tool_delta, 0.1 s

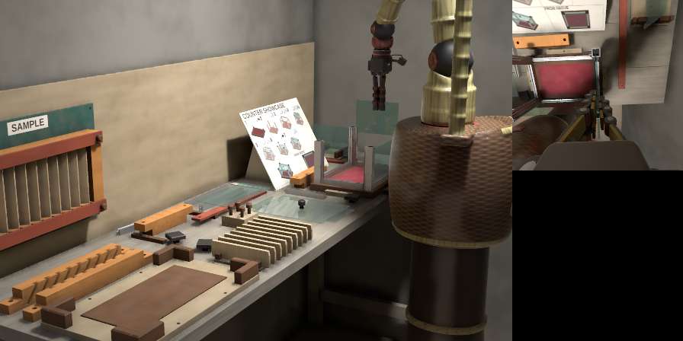R 453 438 2678, 0 100 0, 51 0 86, 3. Base. Camera 1556, 0 25 97, 100 1 0

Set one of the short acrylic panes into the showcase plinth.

R501500530500500500497 B500500500
